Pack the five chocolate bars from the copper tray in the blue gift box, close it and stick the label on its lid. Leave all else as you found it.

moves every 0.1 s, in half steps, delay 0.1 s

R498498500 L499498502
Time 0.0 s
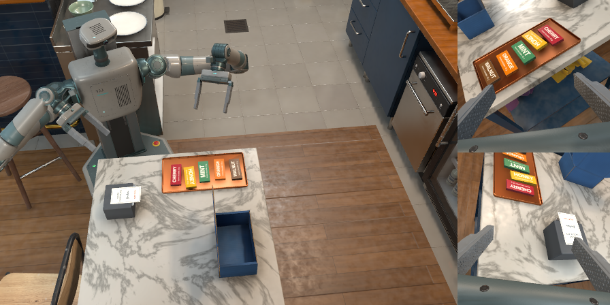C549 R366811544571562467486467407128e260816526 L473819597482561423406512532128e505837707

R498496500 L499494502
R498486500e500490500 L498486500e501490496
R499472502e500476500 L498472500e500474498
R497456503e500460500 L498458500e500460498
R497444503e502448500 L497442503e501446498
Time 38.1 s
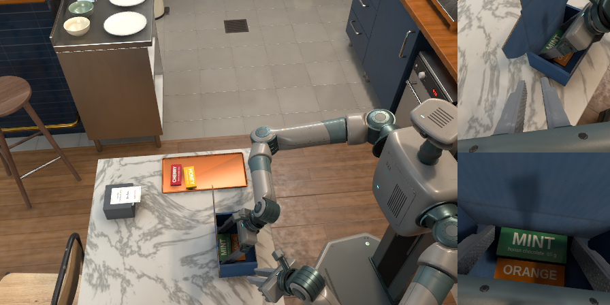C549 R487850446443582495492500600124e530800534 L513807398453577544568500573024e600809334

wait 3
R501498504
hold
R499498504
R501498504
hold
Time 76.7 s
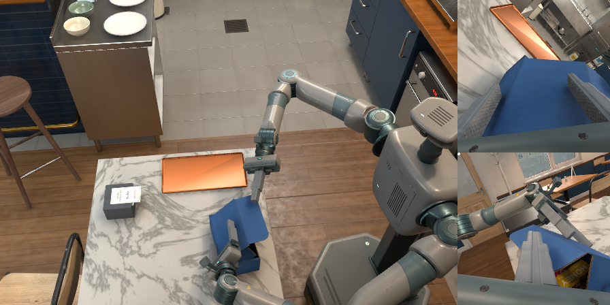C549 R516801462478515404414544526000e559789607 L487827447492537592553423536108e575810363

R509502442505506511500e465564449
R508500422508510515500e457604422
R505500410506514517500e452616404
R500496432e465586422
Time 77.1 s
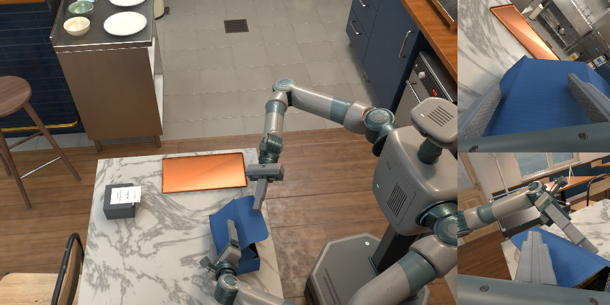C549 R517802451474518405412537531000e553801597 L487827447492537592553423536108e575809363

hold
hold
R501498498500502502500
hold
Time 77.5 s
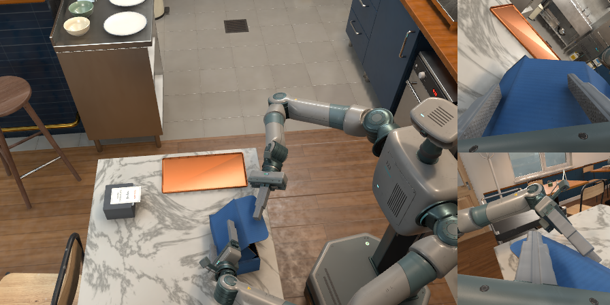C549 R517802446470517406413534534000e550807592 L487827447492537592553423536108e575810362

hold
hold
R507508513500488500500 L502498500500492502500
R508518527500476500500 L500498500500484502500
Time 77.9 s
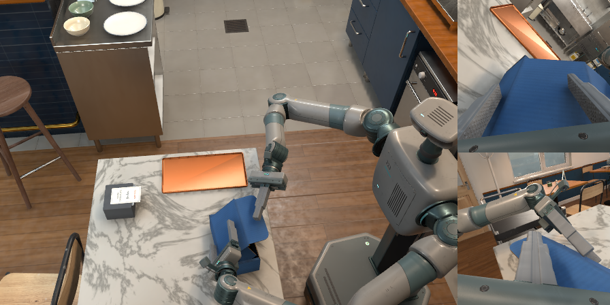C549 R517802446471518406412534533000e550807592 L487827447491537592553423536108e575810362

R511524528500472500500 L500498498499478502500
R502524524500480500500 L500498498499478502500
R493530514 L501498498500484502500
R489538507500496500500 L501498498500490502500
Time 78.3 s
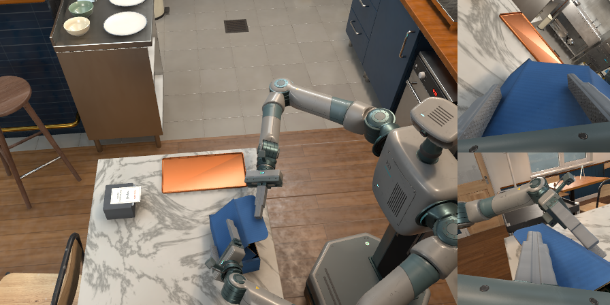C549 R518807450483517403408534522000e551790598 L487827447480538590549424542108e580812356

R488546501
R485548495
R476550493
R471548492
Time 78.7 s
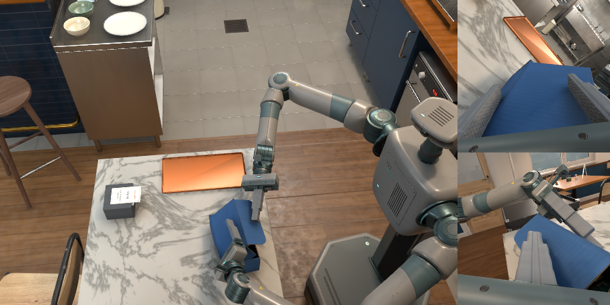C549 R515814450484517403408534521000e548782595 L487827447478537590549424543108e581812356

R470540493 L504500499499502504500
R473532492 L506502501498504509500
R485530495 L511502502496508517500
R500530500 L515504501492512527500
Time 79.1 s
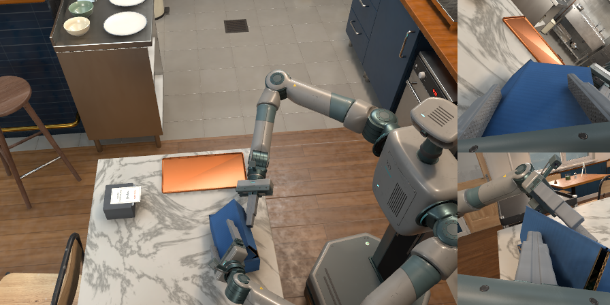C549 R511820449485517403408534520000e545778591 L487827447478537590553427543108e581812355

R511534502 L519508502491514533500
R515538505 L521510501490514535500
R515536503 L519512502491514533500
R515530503 L516512500492512529500
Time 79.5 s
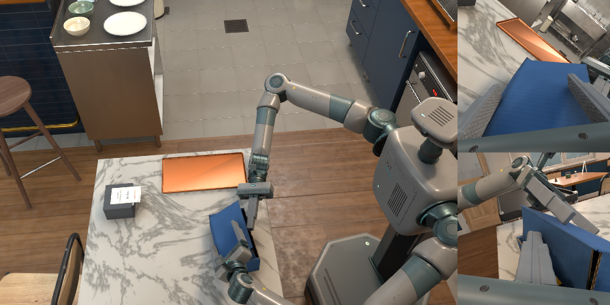C549 R513826449485517403408534520000e546783591 L489828447478537590567439542108e583815354

R517518504 L514510499494512526500
R525508508 L514510499493512524500
R532492521 L516512498490514529500
R536480539 L518518498489514533500
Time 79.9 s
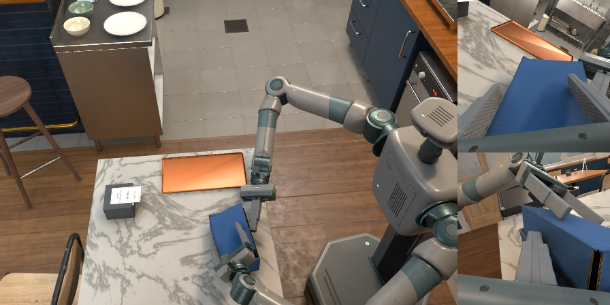C549 R516828451484517403408534521000e548788594 L491829447478537590578450539108e584817354

R532468566 L518516498488516538500
R521456589e546422563 L518516496489516540500
R498448603e549396558 L516514496488516538500
R474448607500500498540e549402550 L513516495490516535500
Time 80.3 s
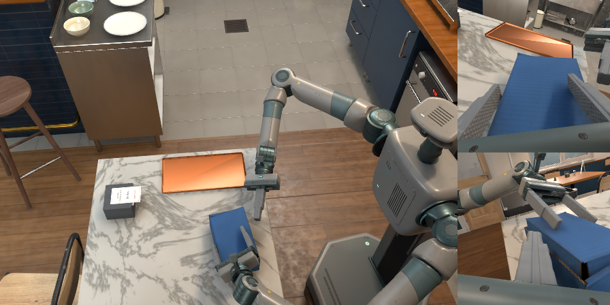C549 R519822464483517403408534522000e556779604 L493832446478537590589470534108e586820353

R441464588496506491540e529426526 L511514495491514533500
R410486563493514479532e507466504 L509514496493512530500
R388504539489520470500 L507510496495510522500
R376514530485526464500 L503504497497506513500
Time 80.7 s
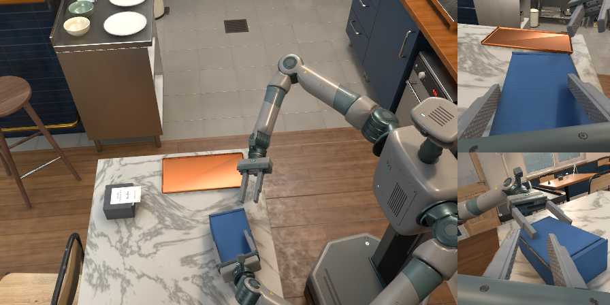C549 R507819476479515403413542525044e559771607 L495834446478537590595486529108e587823353

R371516527483528463500 L497470497
R373518526483528463500 L490430494497500503460
R373516526483528463500 L498416482488500501460
R373516526485530464500 L512432466477498499460
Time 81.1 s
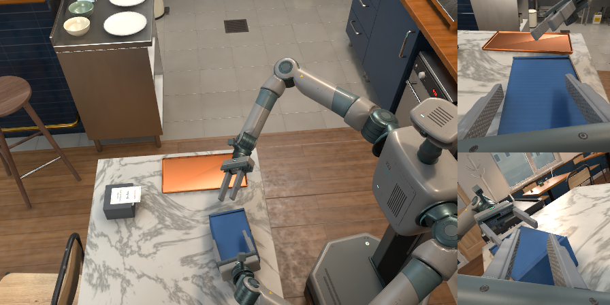C549 R486822480468512406428562532044e554772602 L493827445478539590595489528070e585818352

R373518528485530464500 L525454451467498498460
R373518526485530464500 L532466443462498497460
R379516527485530462500 L533470441458498498468
R389514525483530463500 L535472440458498496500
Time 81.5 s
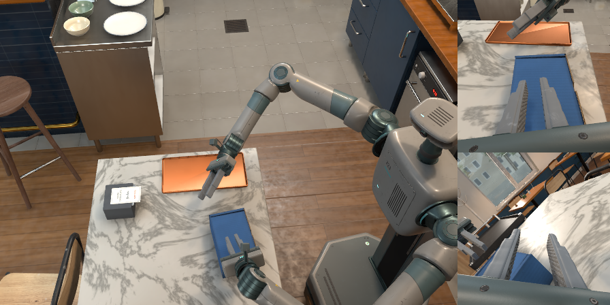C549 R465825485456512411448577536044e549774596 L497820437478555580595494531000e586805346

R405512523483530463500 L535472440458500496500
R416510520483530463500 L535472440460500495500
R424510518485528462500 L528476452468500497500
R428510519485528462500
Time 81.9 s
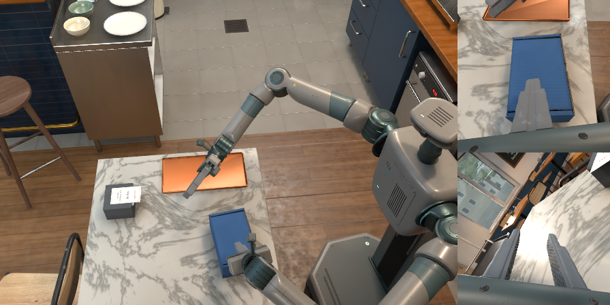C549 R451827488446514417471589534044e545775591 L502816428478572566595499532000e587793341

R430510519485528464500
R430510519485530464500
R430508519485530464500
R430508519485530462500
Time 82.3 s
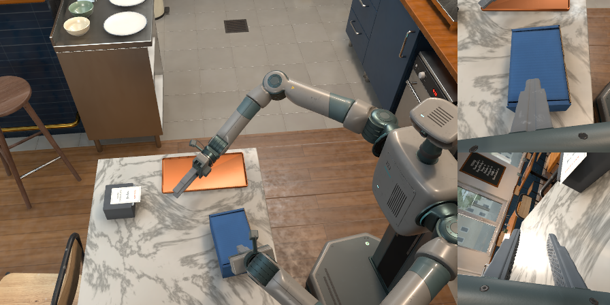C549 R439829492437519425495596529044e543776587 L503816426479574563595500532000e587791341

R432510518485528462500
R433510520485528462500
R433510520485528462500
R433508520483530463500
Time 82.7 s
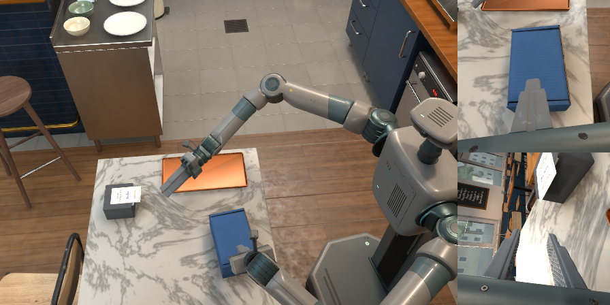C549 R428831495431527433519596519044e539774580 L503816426479574563595500532000e587791341

R433510520485530462500
R434510518485528464500
R450504514490522474500
hold
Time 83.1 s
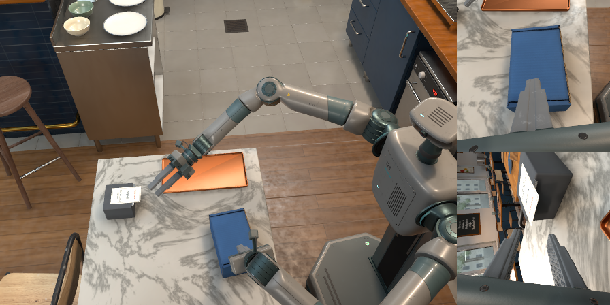C549 R417834498428535441540592507044e535768569 L503816426479574563595500532000e587791341

hold
hold
hold
hold
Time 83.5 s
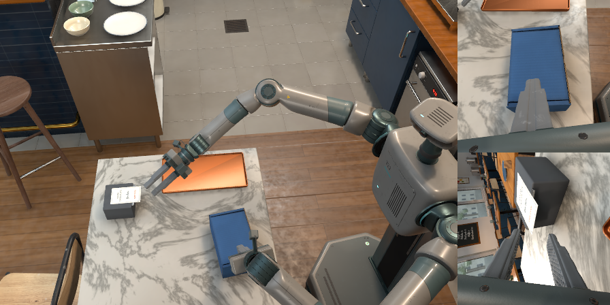C549 R415833498427537442542591504044e534767567 L503815426479574564595500532000e587791341

R500500498500504500500e497516497
R495500497502508501500e498524500
R492502494504508501500e499538504
R495504487504508501500e501562514
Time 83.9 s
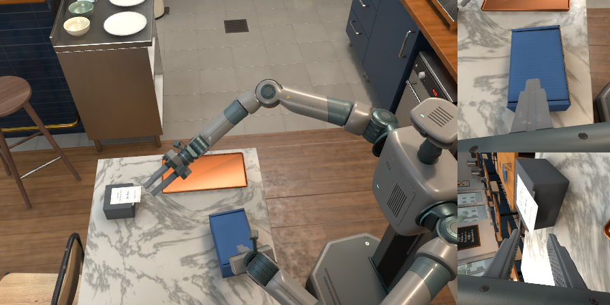C549 R414834498425537445542591504044e534770568 L503816426479574564595500532000e587791341

R492502494504510501500e506586523 Le497500503
R489498498506512501500e509602520
R485496506506516501500e506602509
R479494507509520502500
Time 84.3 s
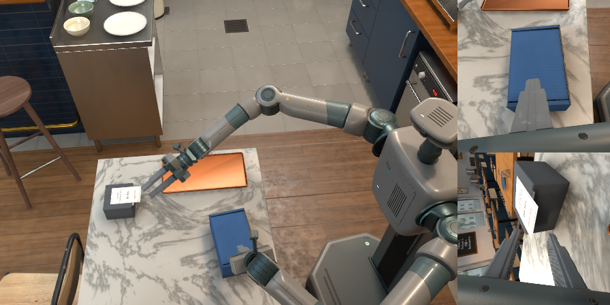C549 R412834497423539451543590505044e536784572 L503815426479574563595500532000e587790341

R474496504509524502500
R469496501511526504500
R467496500509522502500
R465498500
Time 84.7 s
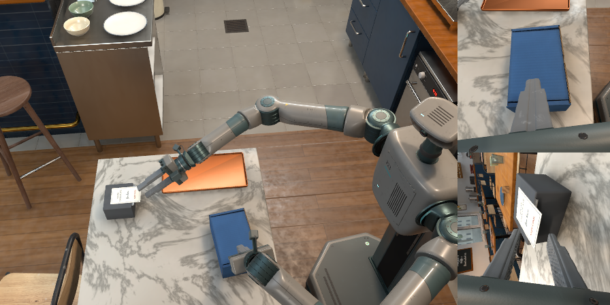C549 R407835497417541463543590505044e535794568 L503816426479574563595500532000e587790341

R473498498
hold
hold
R502496500500500502460
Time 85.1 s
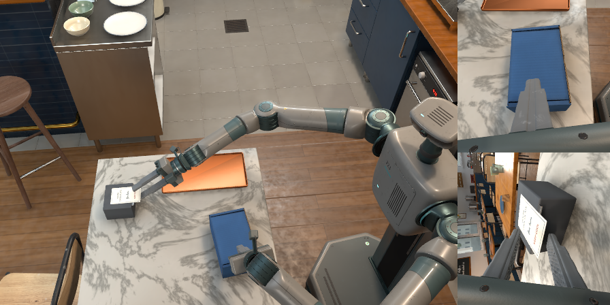C549 R403835497416542466543590504044e534794564 L503816426479574564595500532000e587790341

R502496501500500502460
R504498501500500500467
hold
R504498501
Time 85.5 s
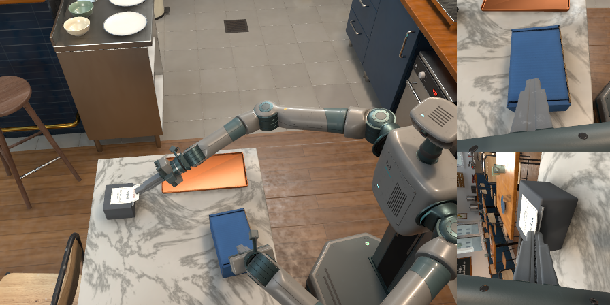C549 R403834497416541465542591504000e534794563 L503816426479574564595500532000e587790341

R508480500
R511454502
R523416501e504456524
R537384501e507440537
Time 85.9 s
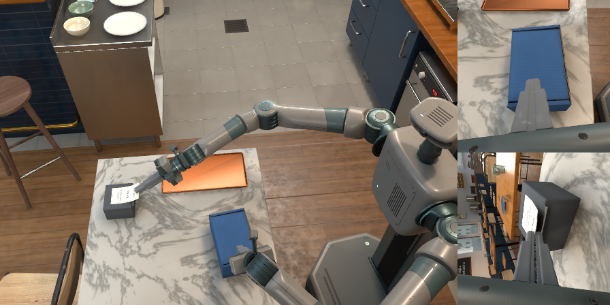C549 R404829497416541466543590504000e534791566 L503816426479574564595500532000e587790341

R556388493500490500500e512436549
R570410485500478500500e520442559
R585444476500466500500e523452562
R593468467500456500500
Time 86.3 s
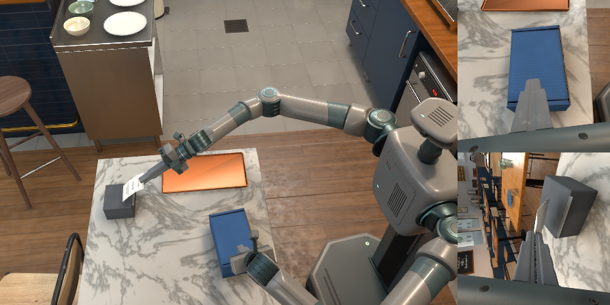C549 R414814496419541458542591508000e537782575 L503815426479574564595500532000e587790341

R600484464500450500500
R604490463500448500500
R606492462500448500500
R608490462498446500500
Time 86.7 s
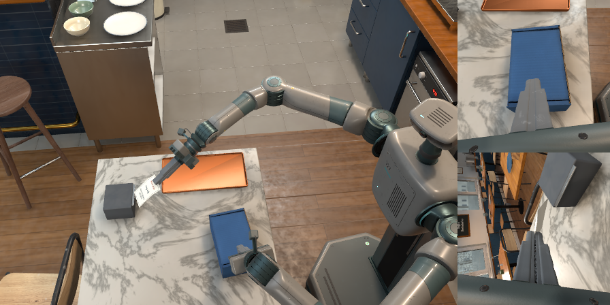C549 R429812490433542439539590519000e541778585 L503815426479574564595500532000e587791341

R608490460498446500500
R608490462498444500500
R607492458498444500500
R607492458498444500500
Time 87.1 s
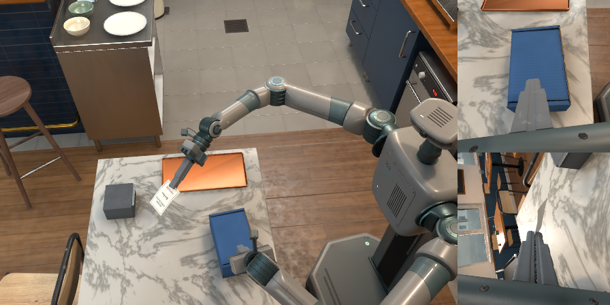C549 R446811484454542422532590530000e544785589 L503816426479574564595500532000e587791341

R604494454498446500500
R602496453498446500500
R599500450498446500500
R597504448498446500500
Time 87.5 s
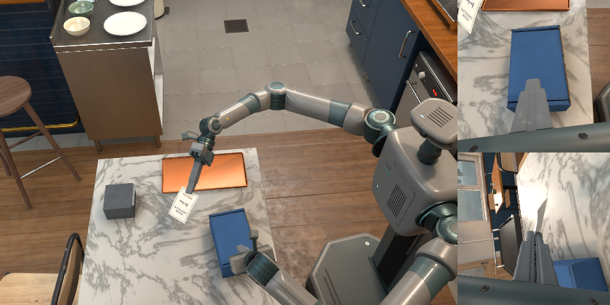C549 R462811477478541412522590537000e544791588 L503816426479574564595500532000e587791341

R594506445500446500500
R593506441500446500500
R590506439500448500500
R590510437500448500500
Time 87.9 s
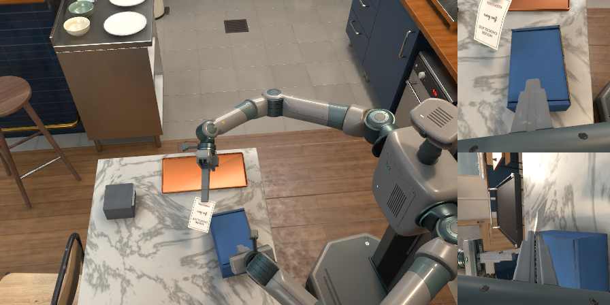C549 R476812468505541409510590541000e540795580 L503816426479574563595500532000e587791341

R586510438500448500500
R586510436500446500500
R584510437500446500500
R582510439500448500500
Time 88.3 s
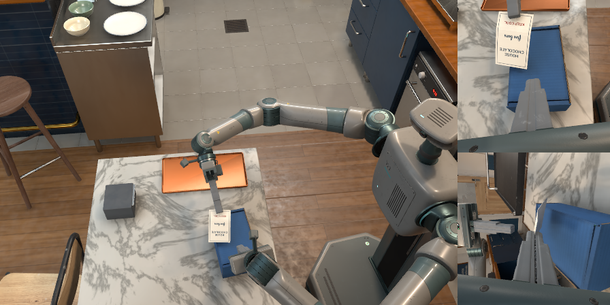C549 R489814457531541414497591542000e535797568 L503816426479574563595500532000e587791341

R565508456500460500500
R541504474
hold
R508498498
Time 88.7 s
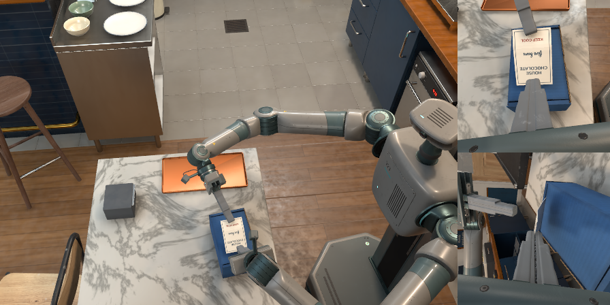C549 R497816452545541421490591541000e533797559 L503816426479574564595500532000e587791341

hold
hold
hold
hold
R500498502
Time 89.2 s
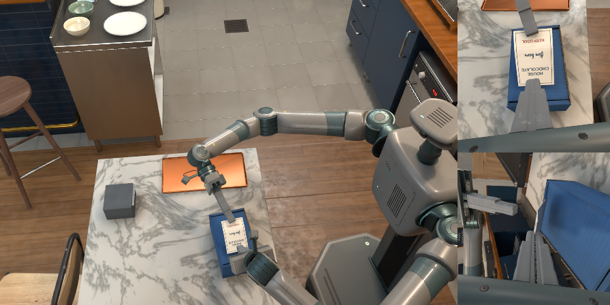C549 R497816451546541421490591541000e533797559 L503816426479574564595500532000e587791341

hold
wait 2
R502512508 L497514530
R500528516 L489528556
R496550528 L484542580
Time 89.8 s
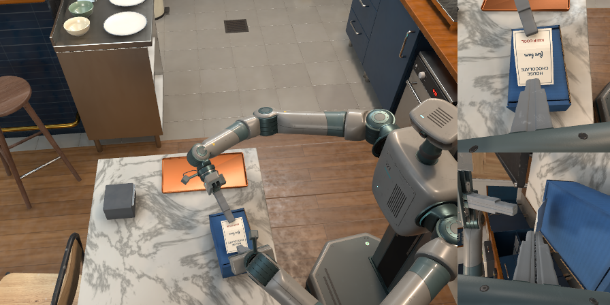C549 R497816452545541421490591541000e533798559 L503817428479574564595500532000e585792343

R494564534500498500500 L480544587
R493568532 L480546589
R498564525 L481548585
R500544516 L485556567
